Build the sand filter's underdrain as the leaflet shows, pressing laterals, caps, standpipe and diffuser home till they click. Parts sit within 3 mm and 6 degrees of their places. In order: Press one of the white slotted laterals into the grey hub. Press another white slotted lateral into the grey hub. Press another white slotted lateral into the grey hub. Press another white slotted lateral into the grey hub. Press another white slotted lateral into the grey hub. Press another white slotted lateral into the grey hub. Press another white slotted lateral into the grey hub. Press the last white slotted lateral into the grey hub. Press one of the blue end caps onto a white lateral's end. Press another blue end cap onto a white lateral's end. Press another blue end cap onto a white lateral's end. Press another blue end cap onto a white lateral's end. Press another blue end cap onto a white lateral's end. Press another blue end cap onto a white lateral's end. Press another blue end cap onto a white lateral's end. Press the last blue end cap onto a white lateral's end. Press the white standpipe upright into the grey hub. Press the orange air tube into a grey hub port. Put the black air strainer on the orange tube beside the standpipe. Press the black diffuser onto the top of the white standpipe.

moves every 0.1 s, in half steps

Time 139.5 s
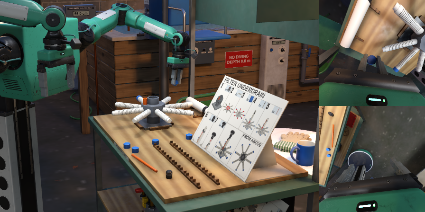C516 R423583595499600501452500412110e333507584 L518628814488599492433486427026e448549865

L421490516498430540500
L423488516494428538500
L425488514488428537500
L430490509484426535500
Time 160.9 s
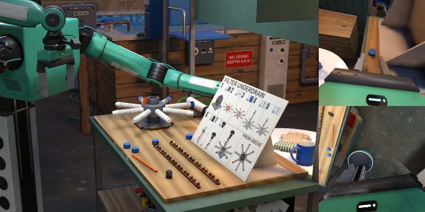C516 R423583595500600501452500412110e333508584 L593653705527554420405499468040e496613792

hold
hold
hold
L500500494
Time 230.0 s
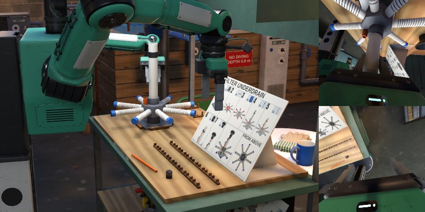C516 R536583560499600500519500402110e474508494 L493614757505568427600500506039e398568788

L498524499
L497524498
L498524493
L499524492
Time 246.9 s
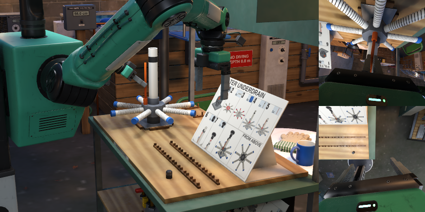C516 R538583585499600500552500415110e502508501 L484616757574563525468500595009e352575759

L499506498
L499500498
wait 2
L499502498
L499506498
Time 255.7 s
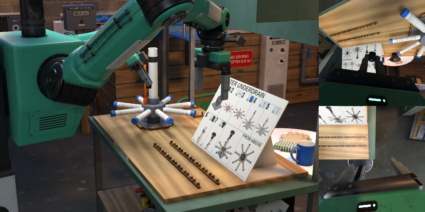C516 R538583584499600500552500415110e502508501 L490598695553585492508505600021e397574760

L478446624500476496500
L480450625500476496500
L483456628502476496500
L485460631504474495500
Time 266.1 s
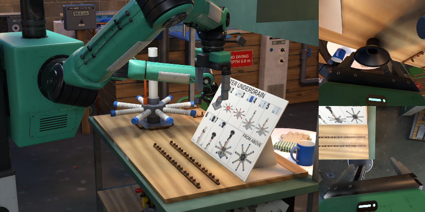C516 R538583584499600500552500415110e502508501 L568649747539588526444500583097e455589720

L496488500
L496474500
L493454500
L487436499499500503500
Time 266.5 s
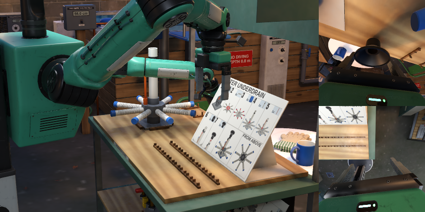C516 R539583584499600500552500415110e502508501 L568644747539588526444500583097e454587723

L474418500500500507500
L460404500501498509500
L445394500500498512500e473456536
L436388501498500516500e476452532
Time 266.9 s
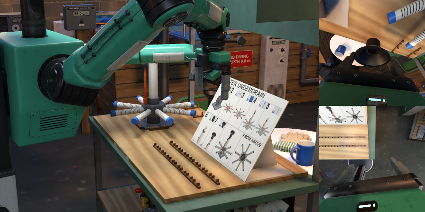C516 R538583584499600500552500415110e502508501 L559621747532591527444495583097e449578730

L435384502499500517500e481442526
L436384501502498518500e481442519
L433382500501498516500
L432384501501500516500
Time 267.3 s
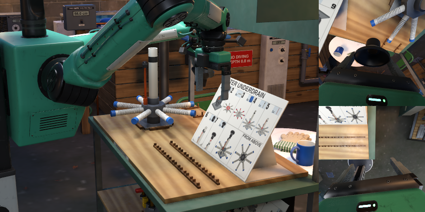C516 R538583584499600500552500415110e502508501 L545597747521594528445488582097e443565737

L428386503500502514500
L425388506499502513500
L421392510499502510500
L416396514499502506500e448438526
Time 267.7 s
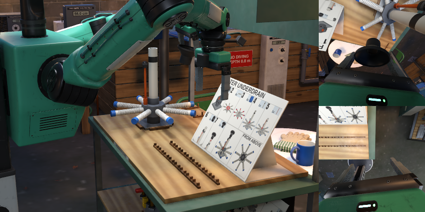C516 R538583584499600500552500415110e502508501 L530574748514595528447483583097e435553742

L409406518499502498500e423430535
L402416525497502492500e406448542
L396438531495502484500
L398454537495500477500
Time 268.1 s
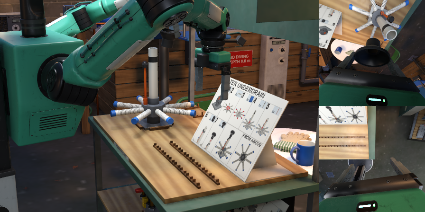C516 R538583584499600500552501415110e502508501 L509558754523594526447489584097e415543751

L410474537497498473500
L428486532498496475500
L452496521499498484500
L472498511499498491500
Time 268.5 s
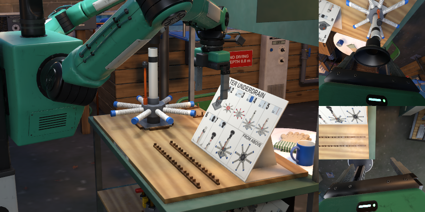C516 R538583585499600500552500415110e502508501 L496556760537589526445498583097e394548759

L486498504500498493500
L491498501
L493500500
L496502500
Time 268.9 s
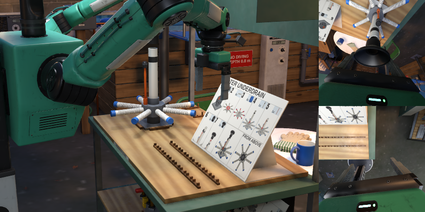C516 R538583584499600500552500415110e502507501 L494556761539588526444500583097e391549760

L497502499
L497502499
hold
hold
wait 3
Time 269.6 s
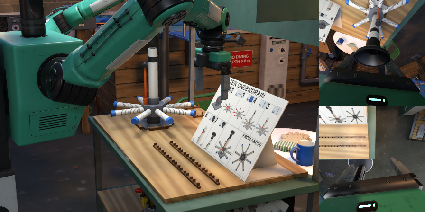C516 R538583584499600500552500415110e502507501 L494556761539588526444500583097e391549760

L500496496
hold
hold
hold
L497504499
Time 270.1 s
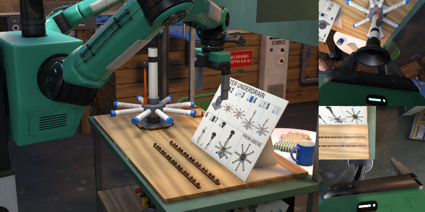C516 R538583584499600500552500415110e502507501 L495556761539588526444500583097e391549760

L497510499
L497512499
L497512499
L496512498
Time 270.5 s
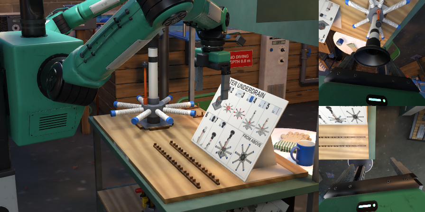C516 R538583584499600500552500415110e502507501 L494559761539588526444500583097e390550760

L496514498
L497514499
L497512499
L499514498501502497500
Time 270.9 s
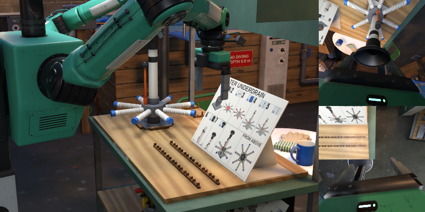C516 R538583584499600500552500415110e502507501 L494562761539588527444499583097e389552760

L498518497
L496520498500500500500
L499520498
L500518500
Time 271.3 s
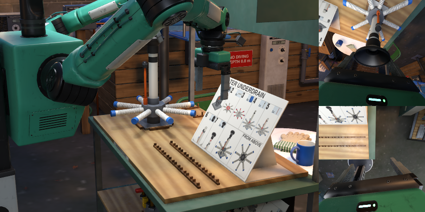C516 R538583584499600500552500415110e502508501 L494567761539588527445500583097e388554761

L500518500
L500520500
L502524499
L503528501
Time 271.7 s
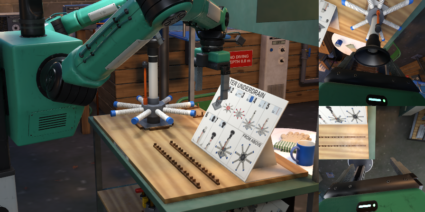C516 R538583584499600500552500415110e503507501 L494568761540587527444499583097e387555761

L506530501
L506530501
hold
hold
L502522499
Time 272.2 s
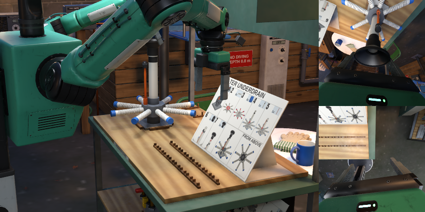C516 R538583584499600500552500415110e503507501 L494569761541587528444500583097e387555761

L502516499498500504513
L501514497
hold
hold
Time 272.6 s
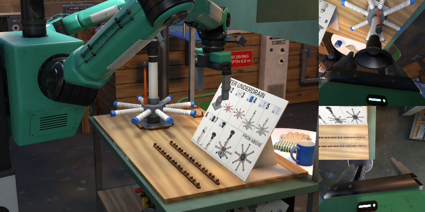C516 R539583585499600500552500415110e502508501 L495571761539588527444499583110e388556761

L492490495
L492486495
L490478492
L482462483
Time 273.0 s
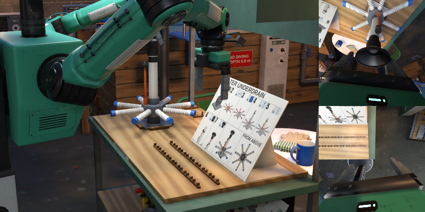C516 R538583584499600500552500415110e502508501 L493567760539588527444499583110e387555761

L473446472
L463436455
L458434442
L460438438e492468495
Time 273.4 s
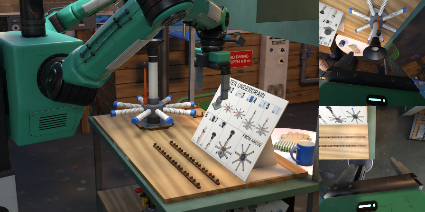C516 R538583584499600500552500415110e502507501 L487556752539588527444499583110e386550760

L465448442
L475464457
L484476472
L490486485
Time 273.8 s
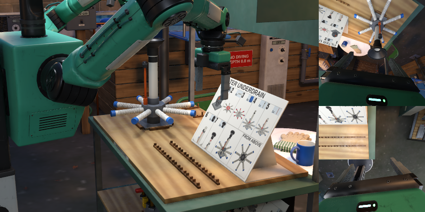C516 R538583584499600500552500415110e502508501 L481547742539588527444499583110e385545759

L493492493
L495496496
hold
hold
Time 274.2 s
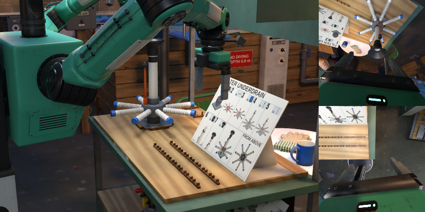C516 R538583584499600500552500415110e502508501 L481547741539588527444499583110e385544759

hold
hold
hold
hold
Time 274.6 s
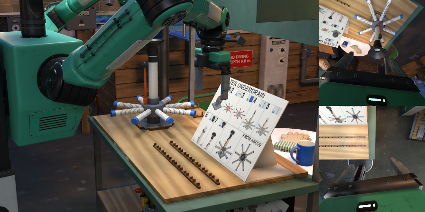C516 R538583584499600500552500415110e502508501 L481547741539588527444499583110e385544759

hold
hold
hold
hold
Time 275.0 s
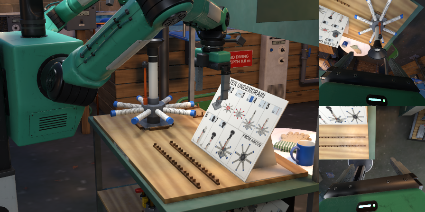C516 R538583584499600500552500415110e502508501 L481547741539588527444499583110e385544759

done
